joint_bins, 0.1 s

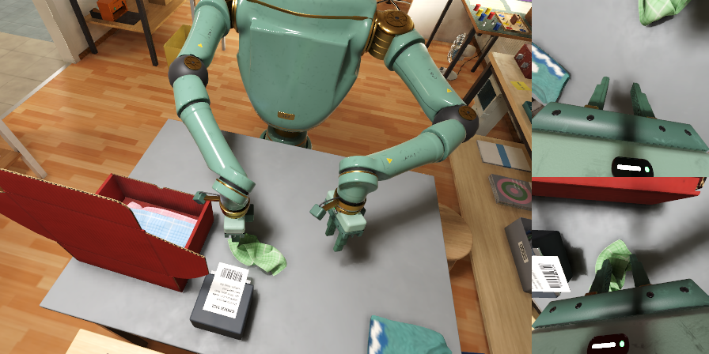R joints 94 1 -114 49 127 -82 144, 592 -45 73, 0 0 -100, -96 -27 0, 33. L joints 84 38 -86 91 97 -95 19, 570 208 120, 21 3 -98, -87 -45 -20, 39. Torso joints 307. Base. Camera 943 77 784, -61 -10 -79, -23 97 6

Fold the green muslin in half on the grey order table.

126 127 128 125 127 129 126 76 128 128 128 128 128 128 128 90 128 128 128 128
